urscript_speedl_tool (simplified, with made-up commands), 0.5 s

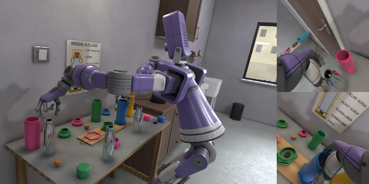R -62 405 1217, 0 100 1, -90 0 43, 79, tips 15 0 124, 23 94 125, 6 94 125, -10 40 66. L -380 360 789, 0 100 0, 72 0 70, 48, tips 15 -15 125, 24 -78 126, 7 -78 125, -10 -41 66. Base. Camera 571, 3 24 97, 99 -13 0

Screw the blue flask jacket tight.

right: speedl(in_tool([-0.001, -0.001, 0.001, 0.00, 0.00, -1.63]), a=5)
right: rq_move(68)
right: set_thumb([0.000, 0.010, 0.000])
right: set_index([0.000, -0.010, 0.000])
right: set_middle([0.000, -0.011, 0.000])
right: set_ring([0.000, 0.000, 0.000])
left: speedl(in_tool([0.000, 0.000, 0.000, 0.00, 0.00, 0.00]), a=5)
left: rq_move(127)
left: set_thumb([0.000, 0.000, 0.000])
left: set_index([0.000, 0.000, 0.000])
left: set_middle([0.000, 0.000, 0.000])
left: set_ring([0.000, 0.000, 0.000])
set_base([0.000, 0.000, 0.000])
